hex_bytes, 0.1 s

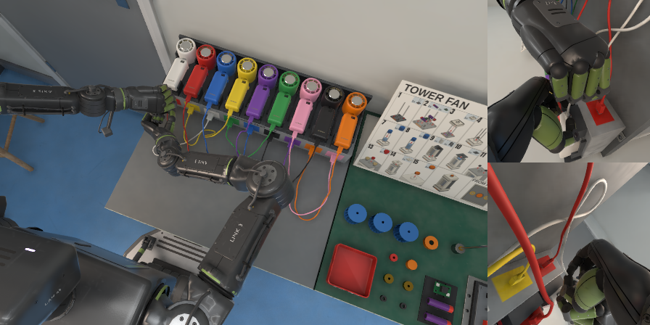R -234 874 470, 15 5 99, -85 51 11, 0, tips 18 40 106, 19 50 107, 7 45 63, -10 43 56, -22 42 51. L -231 855 504, 32 60 74, -92 2 39, 9, tips 17 -30 106, 18 -64 108, 7 -44 74, -10 -40 66, -22 -39 59. Base. Camera 951, 1 95 32, 100 -1 0

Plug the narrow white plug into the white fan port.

7EB8037F481A8147FEFFF800800800800800800800800800800800800800800800800800800800800800E7D800800800800800800800800800800800800800800800800800800
